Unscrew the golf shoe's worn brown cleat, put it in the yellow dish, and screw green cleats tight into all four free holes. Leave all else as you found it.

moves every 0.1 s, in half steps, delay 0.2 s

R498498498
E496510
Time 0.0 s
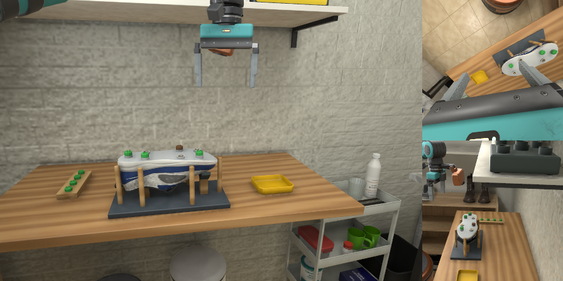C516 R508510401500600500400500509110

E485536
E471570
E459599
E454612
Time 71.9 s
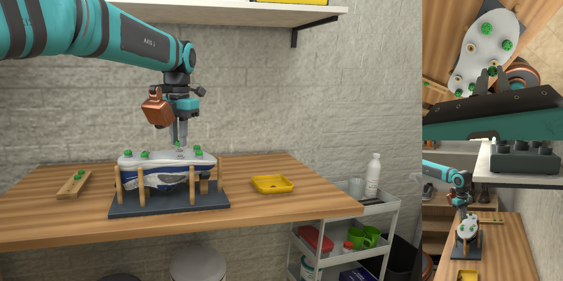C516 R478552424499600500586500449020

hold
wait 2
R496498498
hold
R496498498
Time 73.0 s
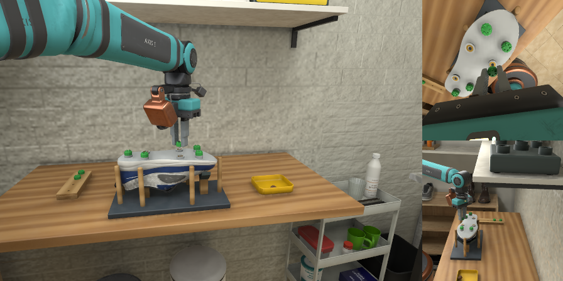C516 R478553424500600500587500451020

R499530498
R499520498
R499514498500508500500
R499508498500546500500
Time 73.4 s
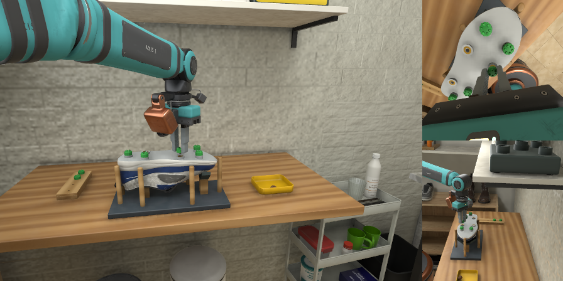C516 R478558424500600500587500451020

R499504498500590500500
R499504498500624500500
R499504499500634500500
R498504499500638500500
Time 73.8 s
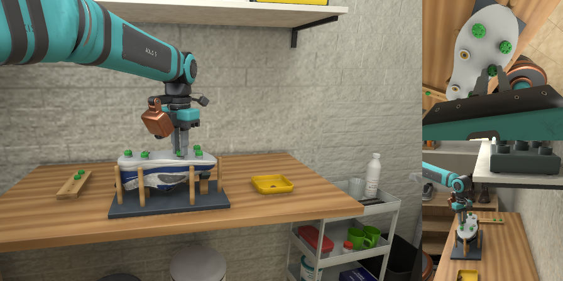C516 R478559424500600500566500425020

R498504499500638500500
R498504500500638500500
R498504500500636500500
R500504500500636500500
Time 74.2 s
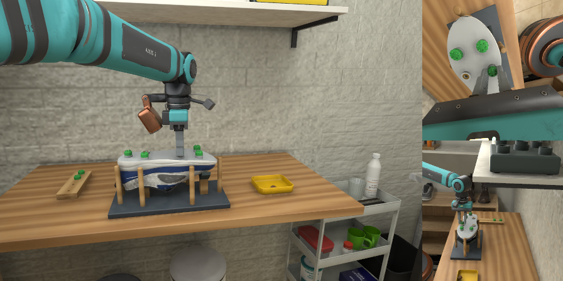C516 R478559424500600500489500401020

R499504498501638502500
R499504498501638502500
R499504499501638501500
R498504499500638500500
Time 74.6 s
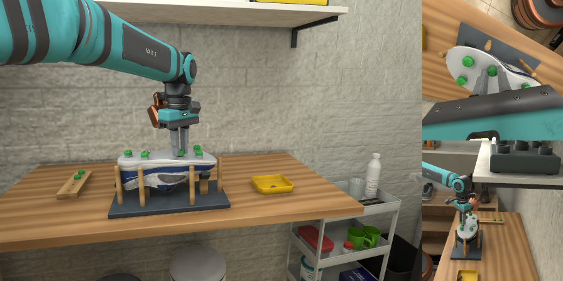C516 R478559424500600500426500433020

R498504499500638500500
R498504500500638500500
R500504498500636500500
R499504498502636499500
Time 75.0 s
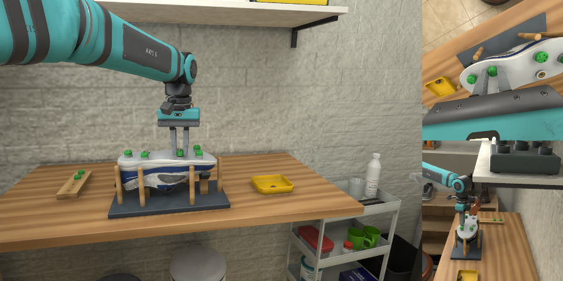C516 R478559424500600500402500521020

R499504498502638499500
R499504499501638499500
R498504499500638500500
R498504499500638500500
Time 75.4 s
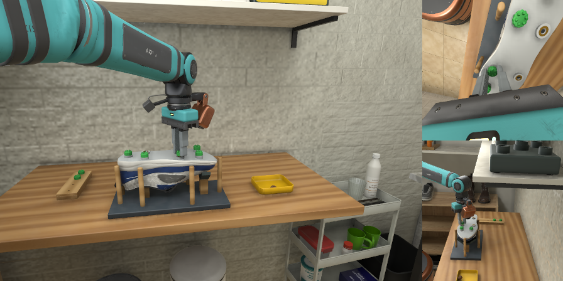C516 R478559424500600500450500587020

R498504500500638500500
R498504500500638500500
R498504498500636500500
R499504498500636500500
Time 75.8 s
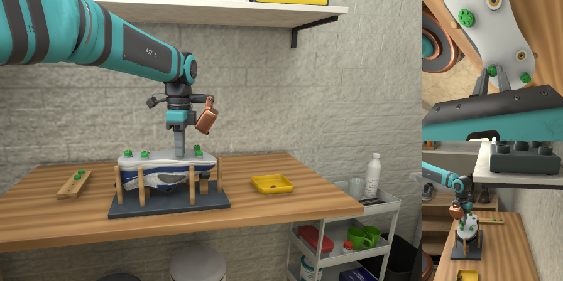C516 R478559424500600500521500598020

R499504498500638500500
R499504499500638500500
R498504499501630498500
R498504499501590498500
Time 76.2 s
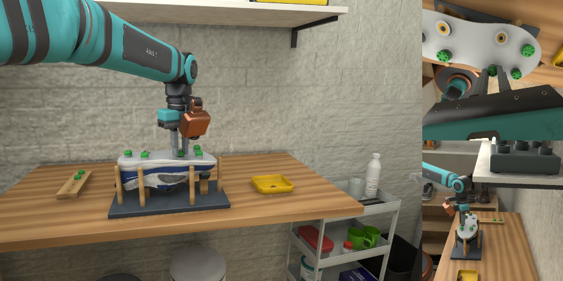C516 R478559424499600500591501540020

R498504500500546500500
R498502500500514500500
hold
hold
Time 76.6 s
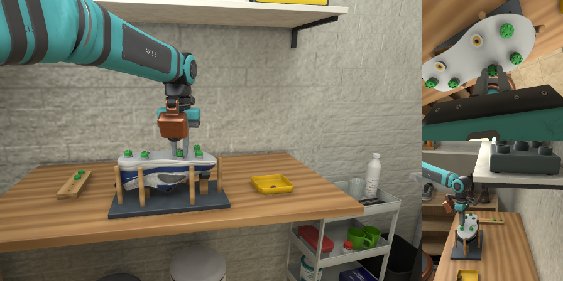C516 R478559424500600500600500492020

R500502500500500500512
hold
R500502498
hold
